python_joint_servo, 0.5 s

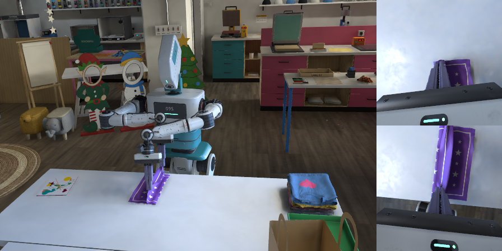R joints 90 13 -88 122 72 -91 101, 360 24 845, 30 10 -95, 12 -99 -7, 2. L joints 98 11 -103 74 79 -79 76, 603 58 844, 35 13 -93, 19 -98 -6, 3. Torso joints 259. Base. Camera 1940 757 1725, -88 -32 -35, -32 95 -4
right.servo_j([1.565, 0.233, -1.543, 2.122, 1.255, -1.595, 1.771])
right.gripper.move(0.002)
left.servo_j([1.715, 0.184, -1.789, 1.291, 1.383, -1.385, 1.318])
left.gripper.move(0.003)
torso.move(0.259)
base.move(0.000, 0.000, 0.000)

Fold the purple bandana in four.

right.servo_j([1.525, 0.309, -1.585, 2.169, 1.196, -1.583, 1.808])
right.gripper.move(0.000)
left.servo_j([1.670, 0.102, -1.810, 1.236, 1.324, -1.353, 1.370])
left.gripper.move(0.000)
